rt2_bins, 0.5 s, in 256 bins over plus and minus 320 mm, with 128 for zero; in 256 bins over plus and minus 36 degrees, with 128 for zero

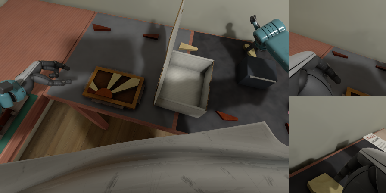R 524 -596 16, 34 -2 -94, -6 -100 0, 18, tips 15 22 125, 15 67 126, 7 44 68. L 439 223 121, 15 -81 -57, -98 -18 0, 25, tips 15 -18 125, 15 -74 125, 7 -44 74. Base. Head -9 66. Camera 128 -9 538, 41 -6 -91, -15 -99 0

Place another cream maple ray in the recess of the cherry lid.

0 128 128 150 128 128 128 247 128 128 128 128 128 128 128 128 128 128 128 128 128 128 128 188 128 128 128 128 128 128 128 128 128 128 128 128 128 128
